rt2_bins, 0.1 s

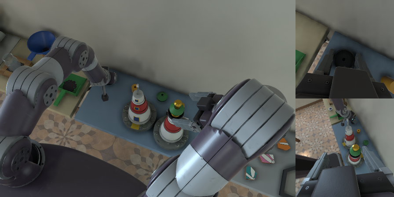R 387 -163 364, 13 72 -69, 98 -18 -1, 92. L 569 236 18, 49 16 -85, 31 -95 0, 56. Base. Camera 34 -185 1098, 42 17 -89, 39 -92 0

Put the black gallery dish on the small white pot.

0 128 128 128 128 128 128 6 128 128 128 128 128 128 135 128 128 128
